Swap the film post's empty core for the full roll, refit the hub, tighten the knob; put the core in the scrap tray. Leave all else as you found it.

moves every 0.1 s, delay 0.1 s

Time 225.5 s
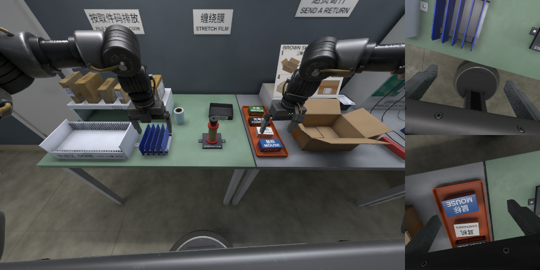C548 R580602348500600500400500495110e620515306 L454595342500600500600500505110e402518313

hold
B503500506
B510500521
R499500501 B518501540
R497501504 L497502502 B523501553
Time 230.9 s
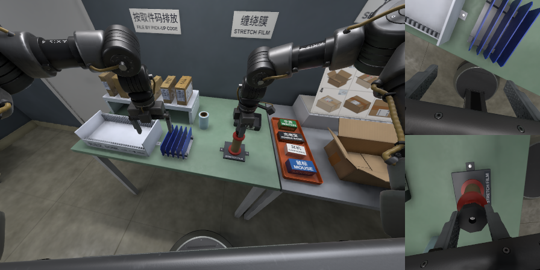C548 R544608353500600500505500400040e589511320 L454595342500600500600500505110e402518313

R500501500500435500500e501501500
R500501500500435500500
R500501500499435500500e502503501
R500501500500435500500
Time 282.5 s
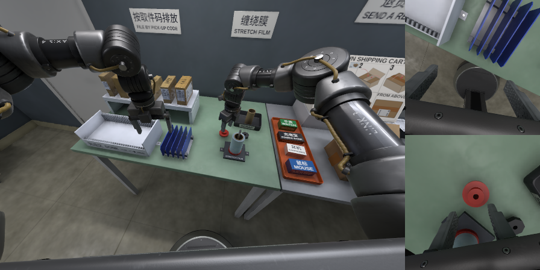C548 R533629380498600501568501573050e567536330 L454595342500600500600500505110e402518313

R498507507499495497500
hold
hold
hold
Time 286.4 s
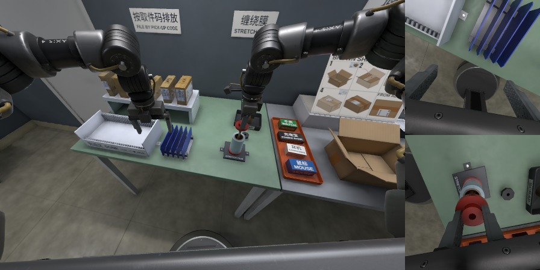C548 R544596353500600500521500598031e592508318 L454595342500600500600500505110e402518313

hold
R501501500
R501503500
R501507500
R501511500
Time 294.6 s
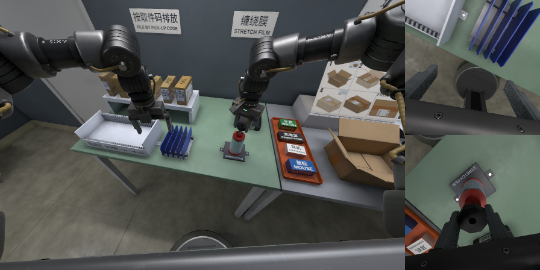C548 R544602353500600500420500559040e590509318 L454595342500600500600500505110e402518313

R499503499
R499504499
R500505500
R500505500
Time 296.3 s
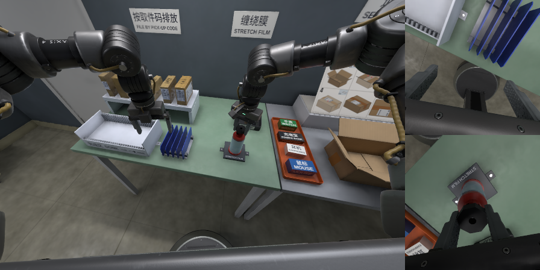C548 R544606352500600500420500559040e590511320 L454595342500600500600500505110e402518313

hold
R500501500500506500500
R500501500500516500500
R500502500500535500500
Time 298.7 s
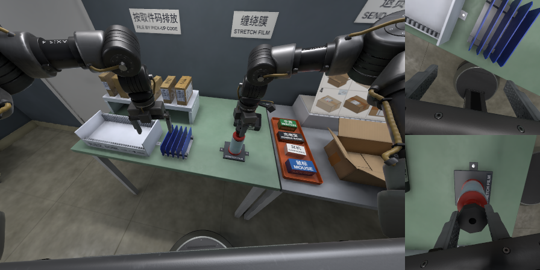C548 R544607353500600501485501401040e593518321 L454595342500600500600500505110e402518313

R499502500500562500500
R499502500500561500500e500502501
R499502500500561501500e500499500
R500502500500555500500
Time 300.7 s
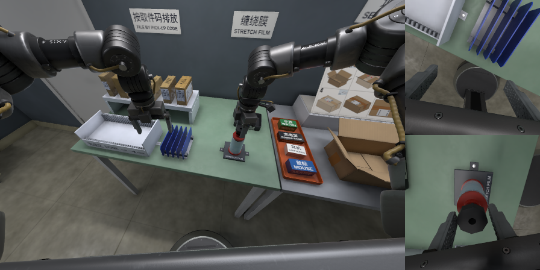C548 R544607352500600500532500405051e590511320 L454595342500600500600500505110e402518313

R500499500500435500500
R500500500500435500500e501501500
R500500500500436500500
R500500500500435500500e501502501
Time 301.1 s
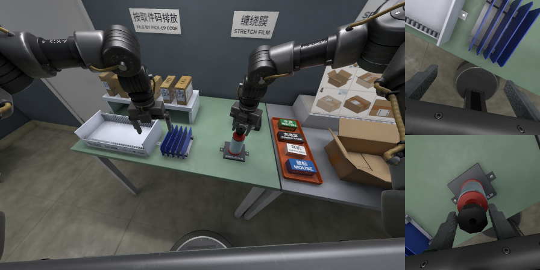C548 R544607352500600500590500456051e589510319 L454595342500600500600500505110e402518313

R501499500500435500500
R500500500500435500500e500500500
R500500500500435500500e501502500
R500499500500435500500
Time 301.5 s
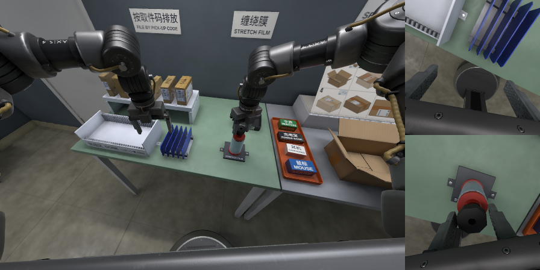C548 R544607352500600500585500552051e589510319 L454595342500600500600500505110e402518313

R501499500500435500500e501501500
R500499500500435500500
R500500500500435500500e501502501
R500500500500435500500
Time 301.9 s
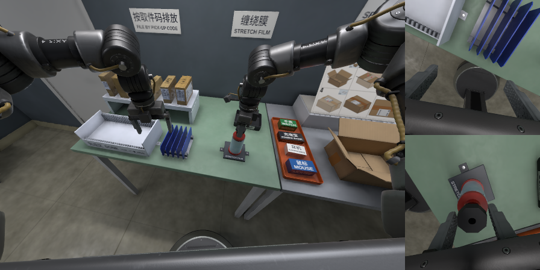C548 R544607353500600500512500599051e589510319 L454595342500600500600500505110e402518313

R500500500500436500500e499499500
R500500500500437500500e501501500
R500500500500443500500
R500500500500453500478
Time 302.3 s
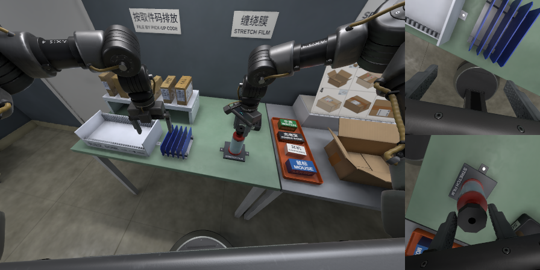C548 R544607353500600500433500574051e589510319 L454595342500600500600500505110e402518313

R500499500500472500500
R499499499500489500500
R500500499
R500500499500502500500
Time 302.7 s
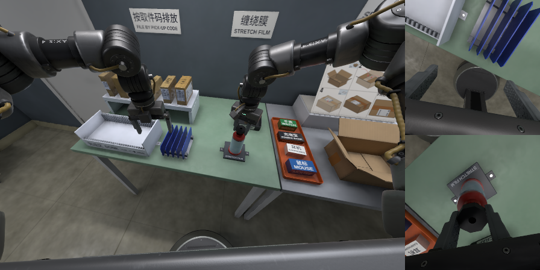C548 R544607353500600500417500555040e588509319 L454595342500600500600500505110e402518313

R500500499500517500500
R500500499500534500500
R500500500500550500500
R500500500500559500500
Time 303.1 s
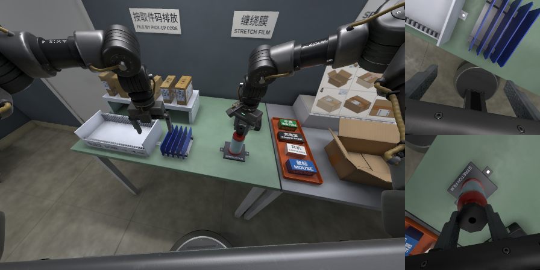C548 R544607352500600500437500578040e589510319 L454595342500600500600500505110e402518313

R500500500500565500500
R500500500500565500500
R499500500500565500500
R499500500500564500500e503507502
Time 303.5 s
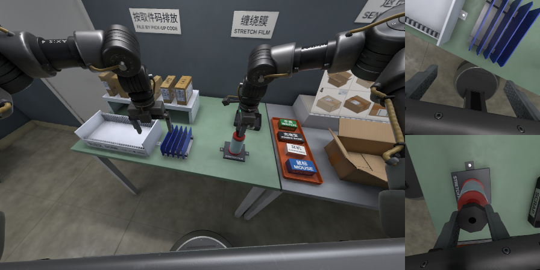C548 R544607352500600500531500595040e592516321 L454595342500600500600500505110e402518313

R500500501500564500500
R500500501500565500500e501503501
R500500501500565500500e501501500
R500500501500565500500
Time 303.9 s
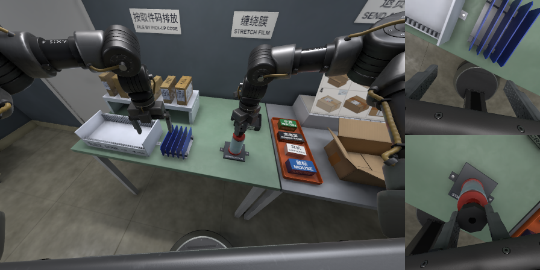C548 R544607352500600500589500546040e593518322 L454595342500600500600500505110e402518313

R500500501500565500500e499499500
R500500501500566500500
R501500501500566500500e500497499
R501500501500565500500e499497499
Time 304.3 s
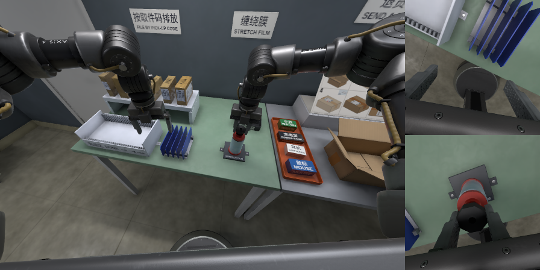C548 R544607352500600500591500459040e593518322 L454595342500600500600500505110e402518313

R501500501500564499500
R501500501500565499500e499499500
R501500501500565500500e499498500
R501500501500565500500
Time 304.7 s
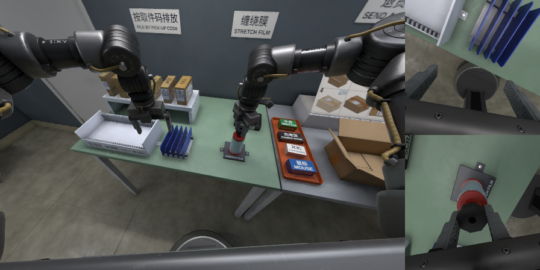C548 R543607352500600500514500401040e593518322 L454596342500600500600500505110e402518313

R502500501500565500500e499499500
R502500500500564500500
R501500500500564500500e499498499
R501500500500563500500e498497499
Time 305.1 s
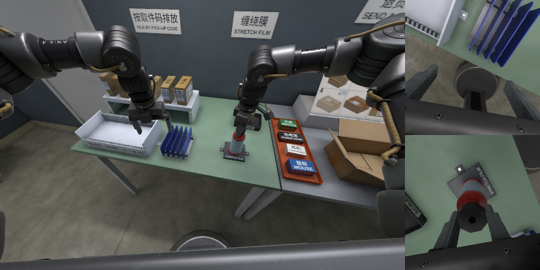C548 R544607353500600500431500427040e593518321 L454596342500600500600500505110e402518313

R501500500500557500500
R501500500500547500511
R501500499500528500500
R501500499500511500500
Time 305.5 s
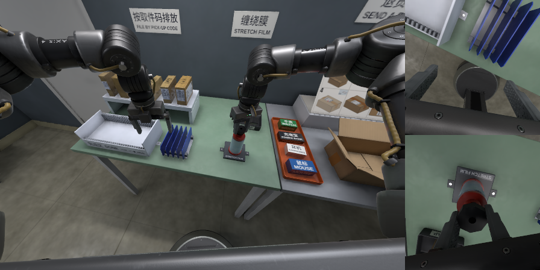C548 R544607353500600500401500483049e594519322 L454595342500600500600500505110e402518313

hold
hold
hold
R500500500500482500500e497494499
R500500500500463500500
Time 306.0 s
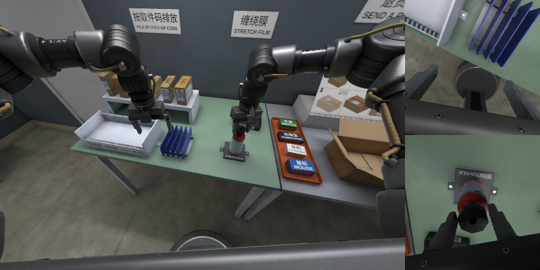C548 R544607352500600500401500483051e593519322 L454595342500600500600500505110e402518313

R500500500500447500500
R499500499500440500500e495490498
R499499500500437500500
R500499500500436500500
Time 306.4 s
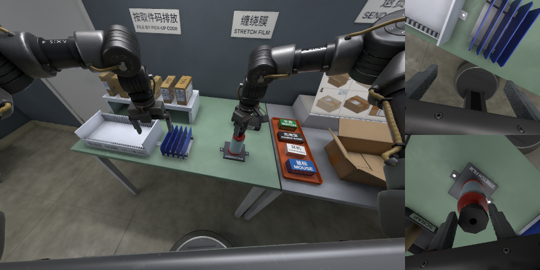C548 R544608352500600500438500421051e592515321 L454596342500600500600500505110e402518313

R500500500500435500500e494489497
R500500500500435500500
R500500500500435500500
R500499500500435500500e498496499
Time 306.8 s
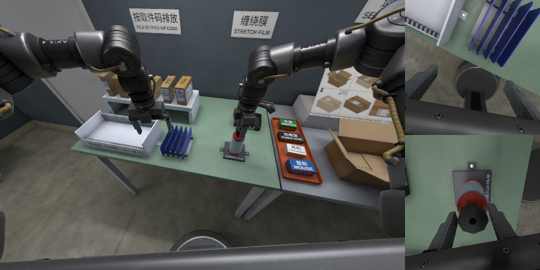C548 R544608353500600500522500403051e589511320 L454596342500600500600500505110e402518313

R500500500500435500500
R501500500500435500500e500500500
R501500500500435500500
R500500500500435500500e499500500
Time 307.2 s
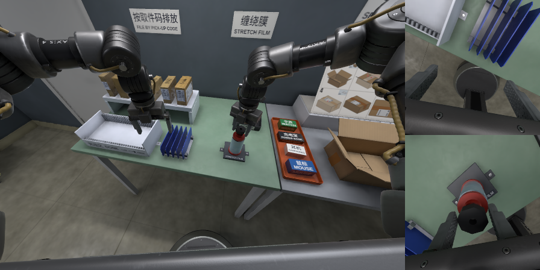C548 R544608353500600500590500457051e589510319 L454596342500600500600500505110e402518313

R500499500500435500500e501501500
R499499500500434500500
R500500500500435500500e502501500
R500500499500435500500
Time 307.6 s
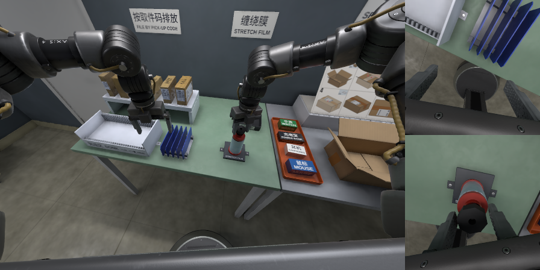C548 R544607353500600500594500534051e589510319 L454595342500600500600500505110e402518313

R500500499500436501500e503502500
R500500500500435500500
R500500500500435500500e501501500
R500499500500435500500e501502501
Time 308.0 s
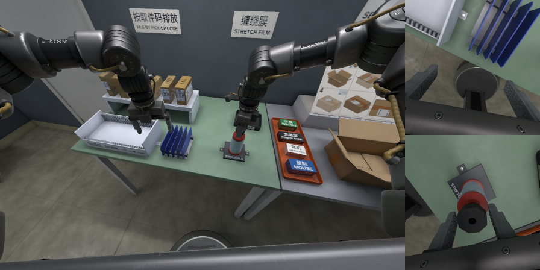C548 R544607353500600500522500598051e589510319 L454595342500600500600500505110e401518313

R500500500500435500500
R501500500500437500500e501501500
R500500500500443500500
R500500500500453500478
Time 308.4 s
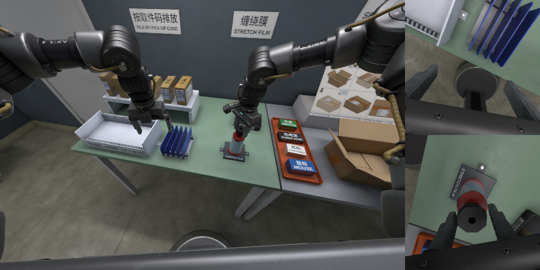C548 R544608353500600500447500585051e589510319 L454596342500600500600500505110e402518313

R500500500500471500500
hold
hold
R500500499500503500500
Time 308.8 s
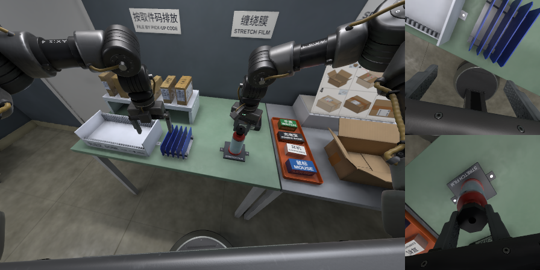C548 R544607353500600500415500553040e589509319 L454595342500600500600500505110e402518313

R500500499500518500500
R500500499500535500500
R500500499500551500500
R500500499500560500500
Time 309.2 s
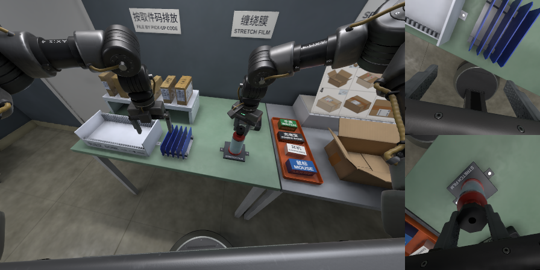C548 R544607352500600500436500577040e590511320 L454595342500600500600500505110e402518313

R499500500500565500500
R499500500500565500500
R499500500500565500500e504510503
R499500500500564500500
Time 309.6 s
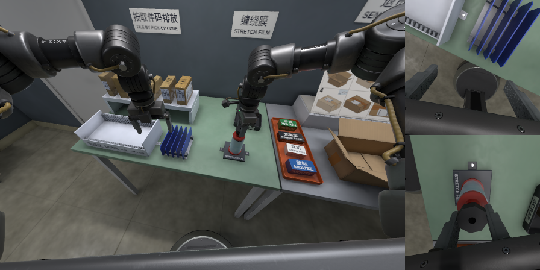C548 R544607352500600500519500598040e592516321 L454595342500600500600500505110e401518313

R499500501500565500500
R500500501500565500500e501501500
R500500501500565500500
R500500501500565500500e500500500
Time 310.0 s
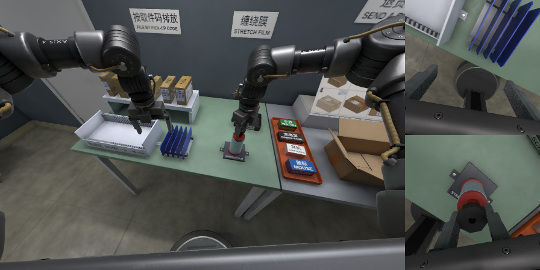C548 R544608352500600500583500556040e593518322 L454595342500600500600500505110e402518313

R500500501500565500500e499497499
R500500502500565500500
R501500502500565500500e500497499
R501500502500565500500
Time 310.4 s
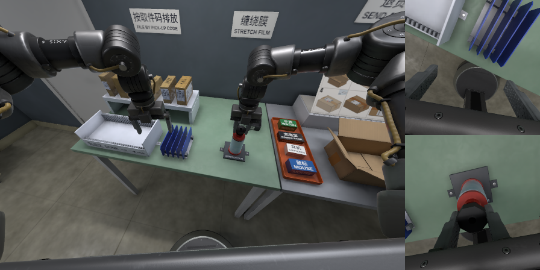C548 R544608352500600500591500460040e593518322 L454595342500600500600500505110e402518313

R501500501500565500500e501501500
R501500501500565500500e500497499
R502500501500565500500
R502500501500565500500e500500500
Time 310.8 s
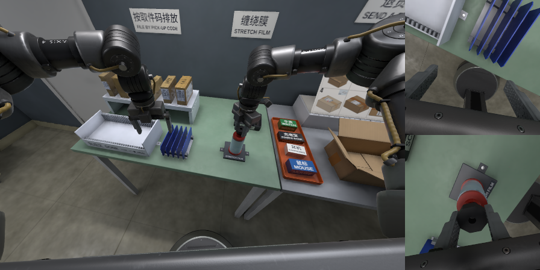C548 R543608352500600500536500407040e593518322 L454595342500600500600500505110e402518313

R502500501500565500500e499497499
R502500500500565500500
R502500500500566500500e499499500
R501500500500563500500e499499500
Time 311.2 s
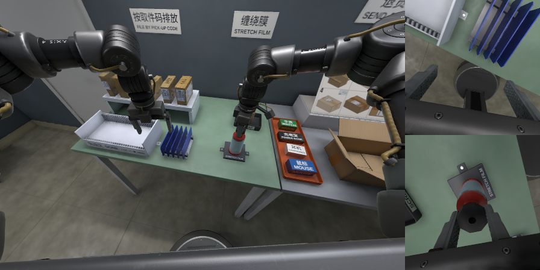C548 R544608353500600500449500414040e593518322 L454595342500600500600500505110e402518313

R501500500500557500500
R501500499500547500511
R501500499500528500500
hold
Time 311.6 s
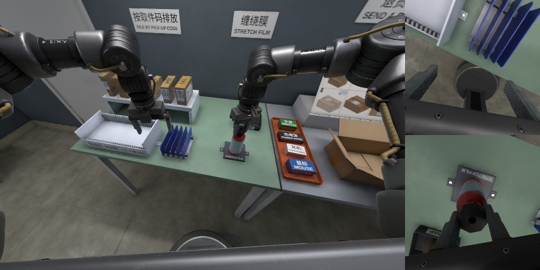C548 R544608352500600500402500480049e594520322 L454596342500600500600500505110e402518313

R500499500500502500500
hold
hold
hold
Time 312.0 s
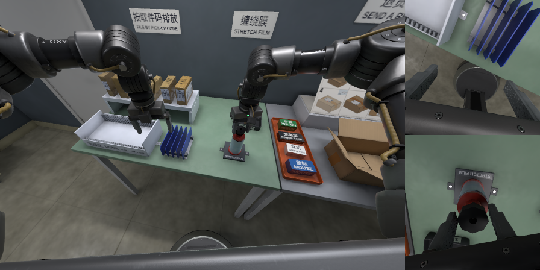C548 R544608353500600500401500485051e594520322 L454595342500600500600500505110e402518313

R500500500500479500500e498495499
R500500499500458500500
R500500499500443500500e496489497
R500500499500438500500
